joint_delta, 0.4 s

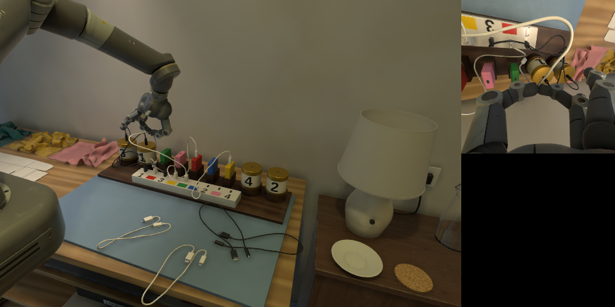R joints -37 67 -50 78 -78 -74 70, 754 198 205, 16 38 -91, -12 92 36, 0, tips 0 -12 159, 30 95 176, 0 7 160, -30 95 176. Torso joints 975. Base. Camera -74 -423 627, 84 30 -45, 35 -93 4

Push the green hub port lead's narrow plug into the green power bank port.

R497457488502469472537500t500513492i500500500m500480487r500500500 B500500500
